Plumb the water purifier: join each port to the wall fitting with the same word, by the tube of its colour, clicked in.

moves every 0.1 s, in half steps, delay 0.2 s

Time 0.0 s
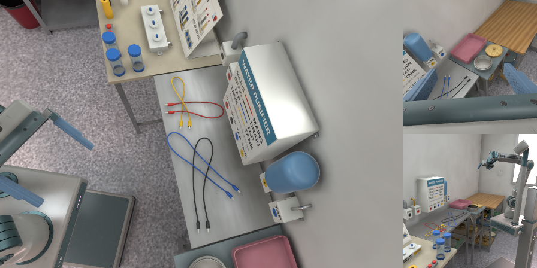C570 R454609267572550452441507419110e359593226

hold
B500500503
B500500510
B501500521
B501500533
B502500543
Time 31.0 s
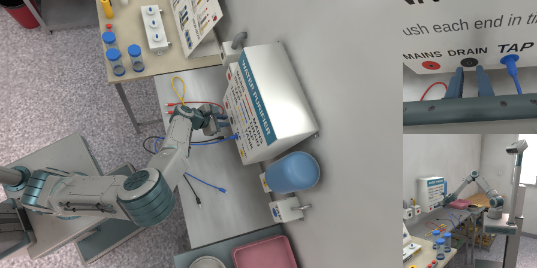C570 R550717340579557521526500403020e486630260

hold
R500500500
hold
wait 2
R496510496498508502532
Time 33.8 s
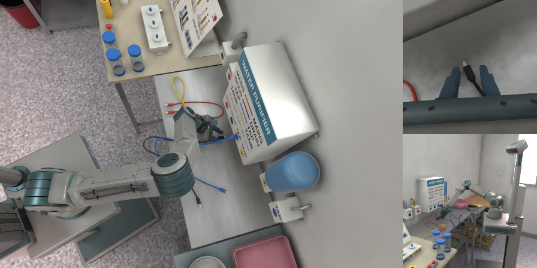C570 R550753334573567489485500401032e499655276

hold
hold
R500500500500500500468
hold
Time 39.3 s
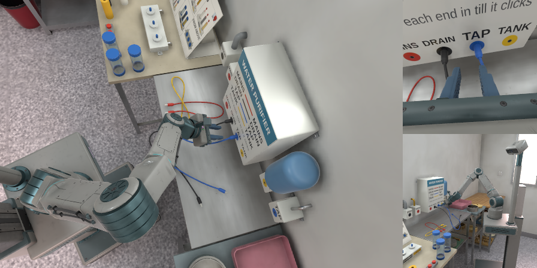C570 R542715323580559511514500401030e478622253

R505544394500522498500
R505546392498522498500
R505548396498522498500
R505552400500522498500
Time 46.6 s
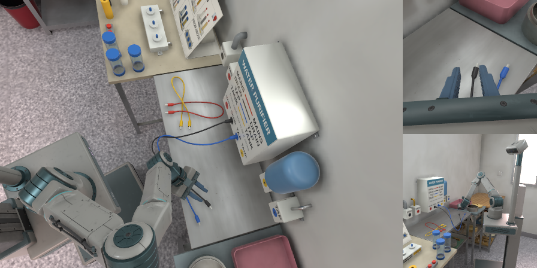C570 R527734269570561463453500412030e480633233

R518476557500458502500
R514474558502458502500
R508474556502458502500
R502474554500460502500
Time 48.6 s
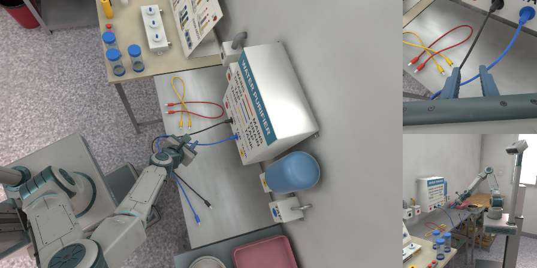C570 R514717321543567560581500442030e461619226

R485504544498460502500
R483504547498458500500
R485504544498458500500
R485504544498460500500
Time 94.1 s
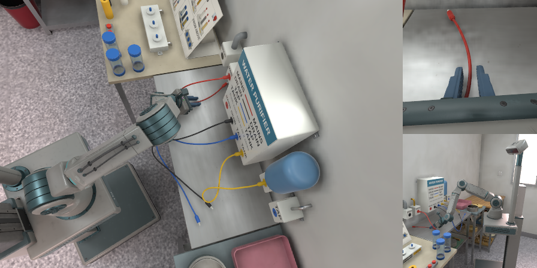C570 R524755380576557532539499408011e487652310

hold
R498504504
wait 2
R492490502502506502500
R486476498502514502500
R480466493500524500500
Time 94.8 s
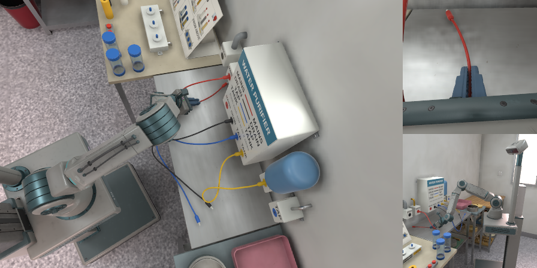C570 R524756380576557531539499408005e487652310

R476468485500530500500
R471478483500536500500
R467488483500538500500
R466496485498538500500
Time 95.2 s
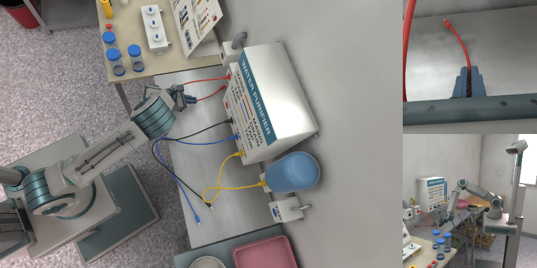C570 R520749378580557519522500403005e484648313

R468500485498538500500
R467500483500538500500
R465500483500538500500
R463500483500538500500
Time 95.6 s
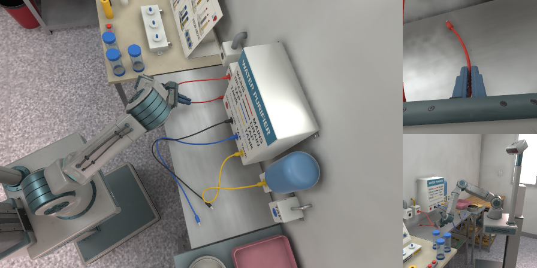C570 R513749375582557496496500400005e480650320

R464502485500538500500
R463506483500536500500
R463512483500536500500
R466520485500536500500
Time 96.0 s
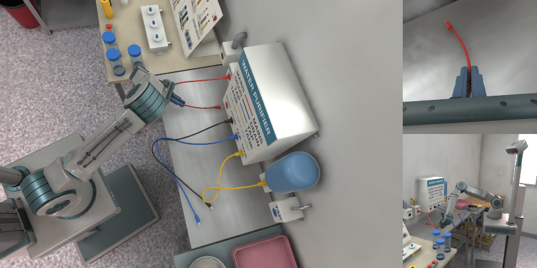C570 R505749372578557475469500405005e477653326

R468528487500532500500
R476530489498526500500
R484524493500518500517
R492514496
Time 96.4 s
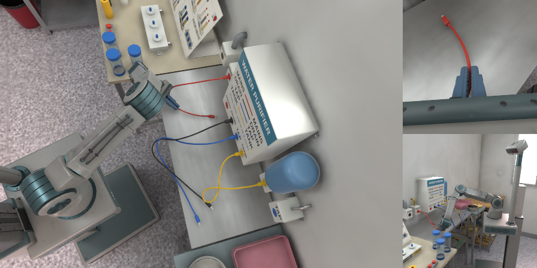C570 R498753369570557457448500415005e475660331

R496504498500502500500
hold
R498502498
R498490498
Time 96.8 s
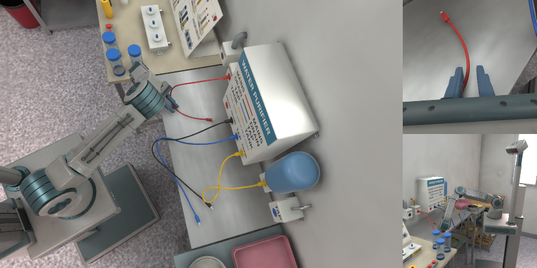C570 R497755368568556453443500418022e475663333

R498476500
R490464508
R480464515
R477470517
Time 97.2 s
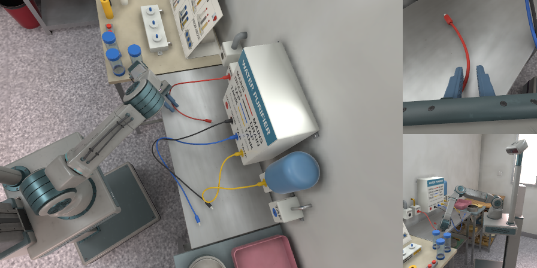C570 R497752368568557453443500418022e475662333

R480480513
R490490506
hold
hold
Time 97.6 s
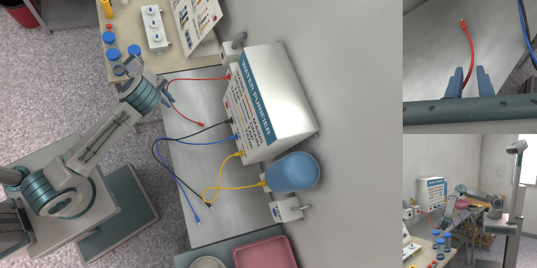C570 R492747371568557453443500418022e472658334

hold
R514500490500496500508
R529500477500492500500e521490473
R551498460500486500500e533480455
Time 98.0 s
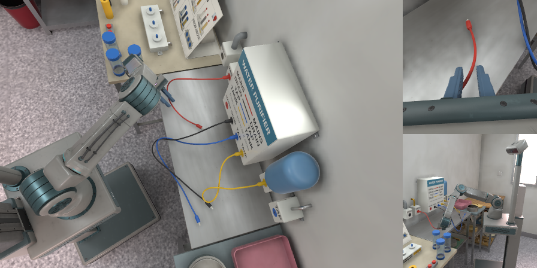C570 R492747371568557453443500418022e472658334

R564498450500480500500
R578498440500476500500
R584496435500474500500
R576496440500476500500
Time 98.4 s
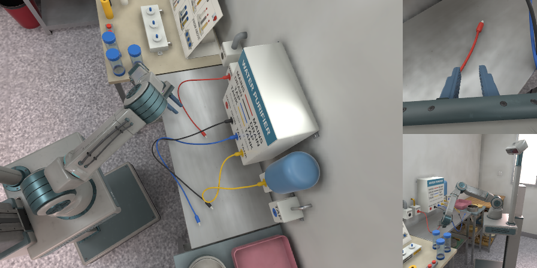C570 R503747363573557461453500412030e477654326

R560498450500480500500e526474439
R541500467500486500500
R527500479500492500500
R512498492500496500500
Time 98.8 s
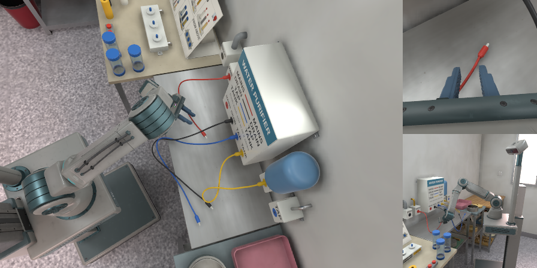C570 R517746351578557473467500406030e483647313

hold
R500500500
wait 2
R504500494500506500500
R510500488500512500500
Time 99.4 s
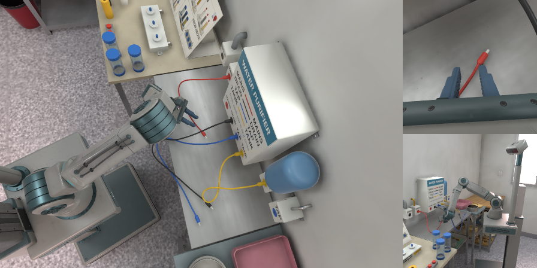C570 R520746350578557475470500405030e485645309

R515500480500522500500
R519500473500528500500
R521498473500530500500
R519498475500528500500
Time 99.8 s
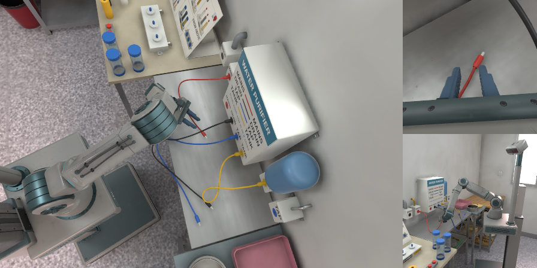C570 R522746347575557467460500409030e485646309

R513500480500522500500
R510500486500514500500
hold
hold
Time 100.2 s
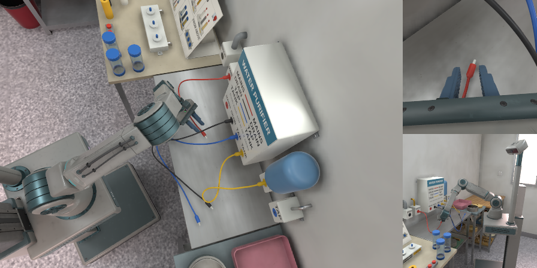C570 R525746342568557454444500417030e486649309

hold
R510512494
R518526487
R520532485
R514530490
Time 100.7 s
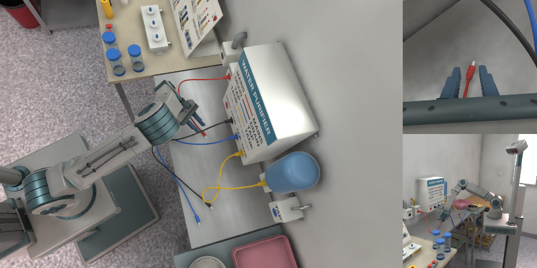C570 R526747341568557453443500418030e487649309

R510528494
R508526496
R504516498
hold
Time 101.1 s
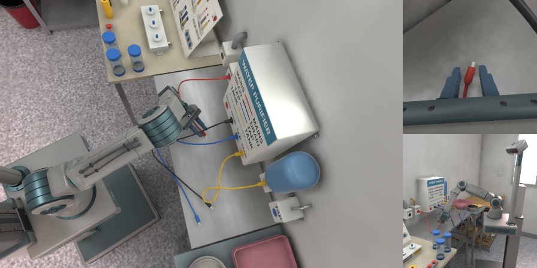C570 R530753339568557453443500418030e489654309

hold
hold
hold
R500500500502500500470
hold
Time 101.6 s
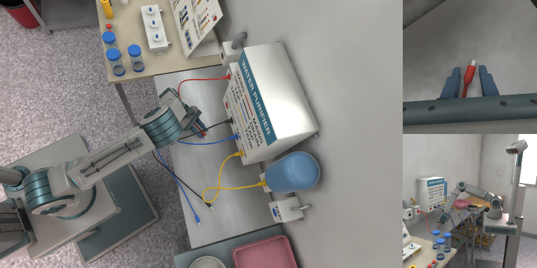C570 R530755339568557453443500418030e489655309

R502500498
hold
R500498500
hold
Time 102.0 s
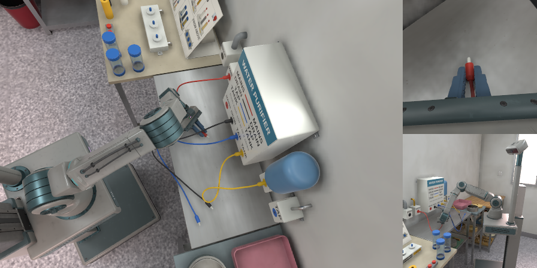C570 R530755339568557454443501418014e489655309

hold
hold
R496480502
R490460506e494474490
R471446521500496500500
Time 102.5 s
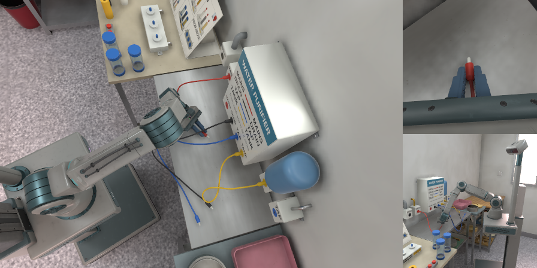C570 R530755339568557454443501418014e489655309

R455444535500492500500
R461442541498480500500
R483442535500470502500
R507448522500466502500
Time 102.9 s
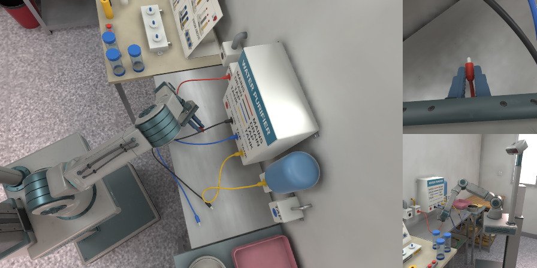C570 R525745343569557456446501416014e486648308

R516452515500464500500
R520456515500462500500e491454456
R522456511500462500500e492456450
R524456511500462500500
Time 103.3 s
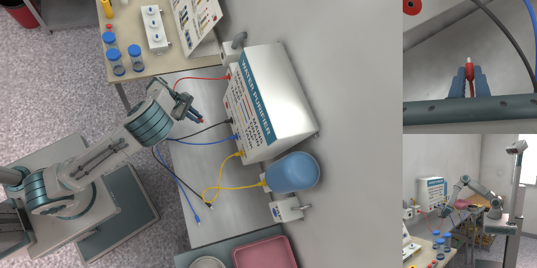C570 R524735348577558472466500406014e482637304

R522458513500462500500
R518458513500464502500
R520458511500464502500
R524460513500464500500
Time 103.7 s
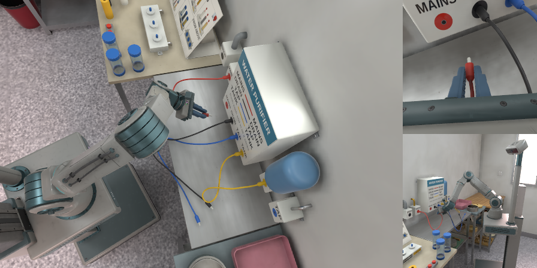C570 R529726351581558493492500400014e480628295

R528468513500468500500
R532478513500476500500
R532488511502484500500
R522496507
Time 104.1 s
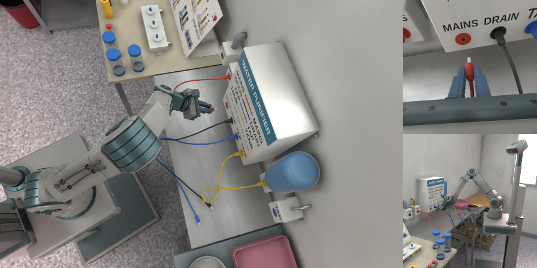C570 R534718354580559513516499401014e477621285

R510500502500496500500
hold
R498500500500500500500
R500500500
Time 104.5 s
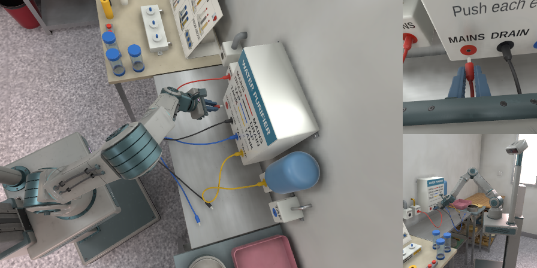C570 R539717355579559519524500403014e477621283

R510500502502500498500
R520502503
R524502503
R522500505
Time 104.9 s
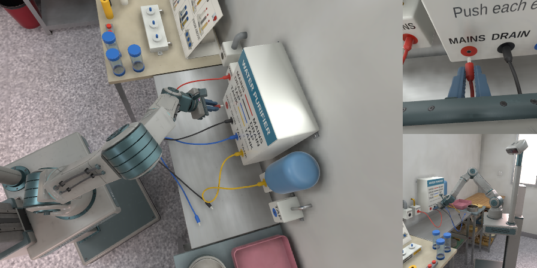C570 R540717355579558520524500403014e478622283

R520500505
R522500505500500498500
R530498503
R534498503
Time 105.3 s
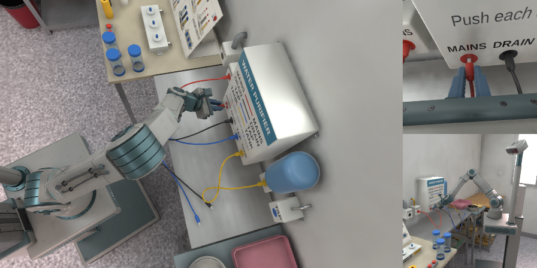C570 R544717356579558520524500403014e479624283

R530498503
R522500501
R508498500
R498498498
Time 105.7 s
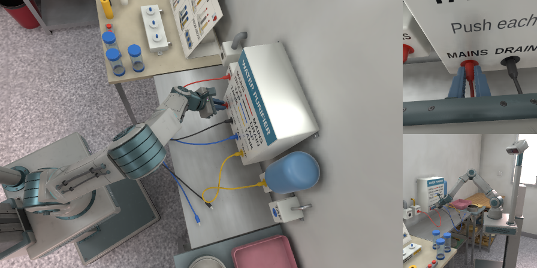C570 R547717357579559520524500403014e480625283

R496498498
R496498498
hold
hold
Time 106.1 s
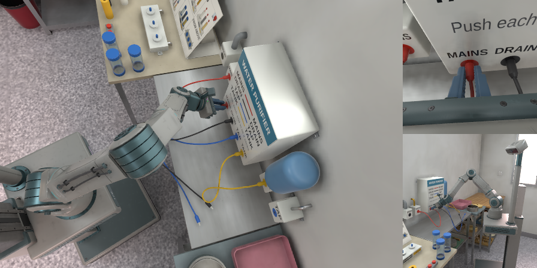C570 R547717357579557520524500403014e480625283

hold
R496498498500502500517
hold
R498498500500500500500
R500500500
R492492496
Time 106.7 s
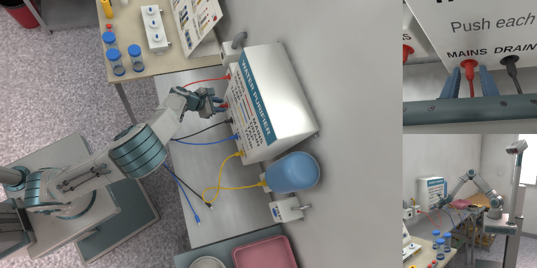C570 R546717357580557519524500403031e480624284

R476478493
R461466479500504500500
R449464460500510500500e459456479
R448478434500518500500e461460477
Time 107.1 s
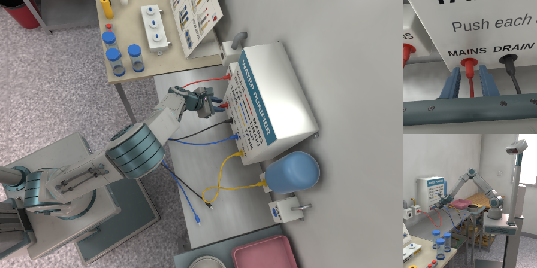C570 R544715356580557520524500403031e478622283

R459502405500530498500e475474479
R471520389500536498500
R474530381500540498500
R474530379500542498500
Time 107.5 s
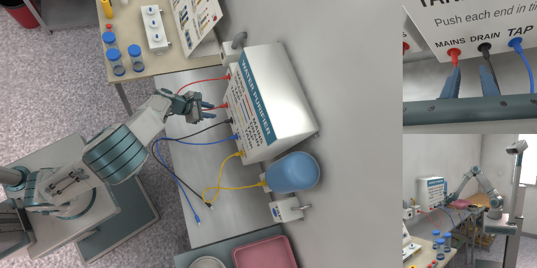C570 R534711344582557510512500401031e471615279

R474532379500542498500
R474532379498540498500
R472532379498540498500
R472532379498542498500
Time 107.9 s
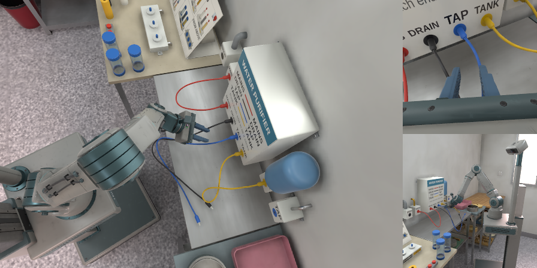C570 R529717320582555487484501401031e470614276

R472534381500542500500e519516477
R474542387498540500500e529526477
R481550397498538498500e541538481
R489564416498534498500
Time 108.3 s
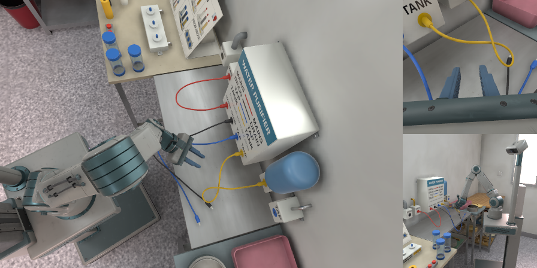C570 R523723295576554465457501410031e473615273

R498576436500528500500
R507584454500524500500
R511584468500520500500
R511576480500514500500
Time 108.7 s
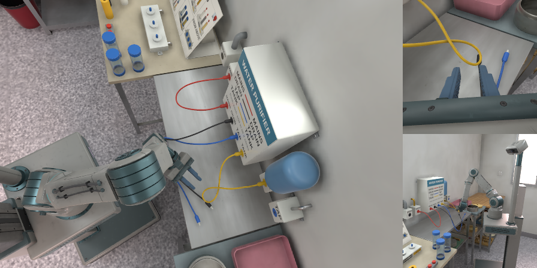C570 R520735278566553447437501422031e482626270

R510558488500510500500e534558499
R506534492500506500500
R504514496
hold
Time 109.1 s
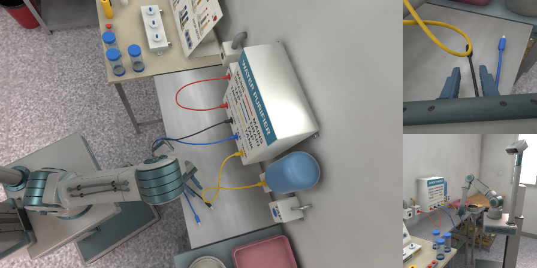C570 R522751273560553440429501430031e492640270

hold
R512502488
R525504475
R535506467
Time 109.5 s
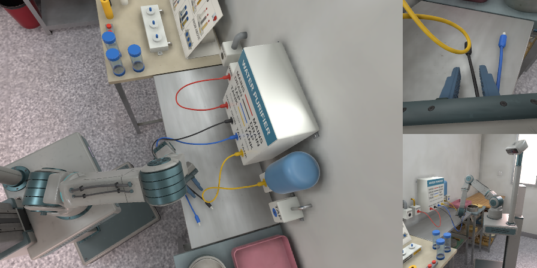C570 R523752272559553439428501430031e493642270

R535506465498500500500
R531506469
R527506473
R523506475
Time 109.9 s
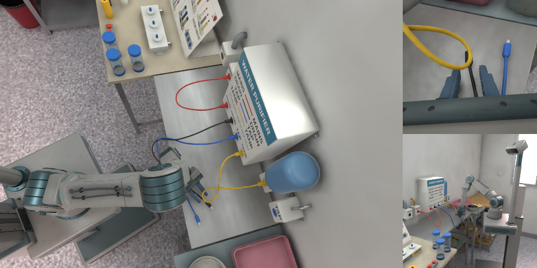C570 R529754266559553439428500430031e493642266

R521506479
R512504488
R504502496
hold
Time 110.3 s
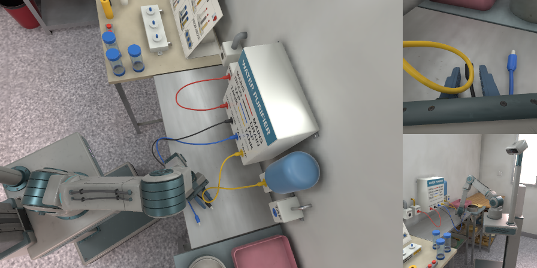C570 R534755261559553439428500430031e494643263

R500500500500502502470
hold
R502500500500500500500
hold
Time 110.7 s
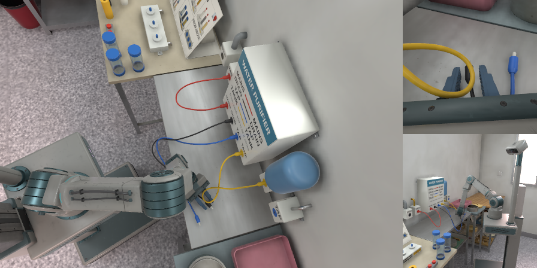C570 R534755260559553439428500431016e494643263

hold
hold
R484496514
R471492529
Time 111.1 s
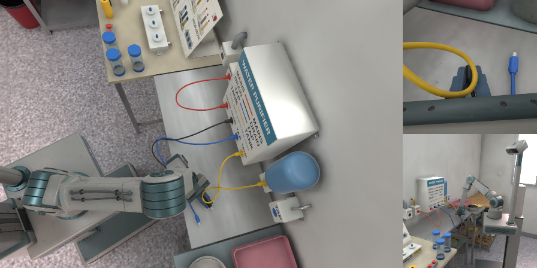C570 R535755260559553439428500431014e494643263

R457486545e499492524
R450480554e497490528
R450466556500498500500
R456450555500494500500
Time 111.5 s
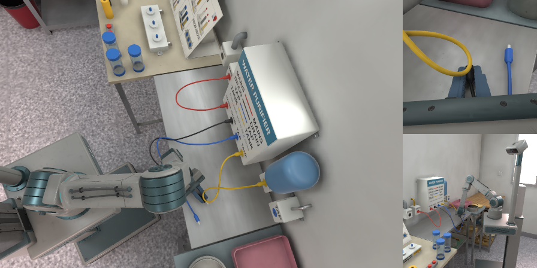C570 R528753267559553439428500431014e493642266

R464428551500490500500
R470410549500486500500
R476404553500484500500
R480408563500482500500e436424510
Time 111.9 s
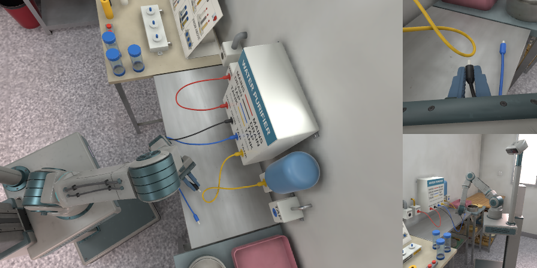C570 R520741278562553442432500427014e489634272

R486424580500482500500e448444516
R493438594500480500500
R501456606500478500500
R507470612500476500500
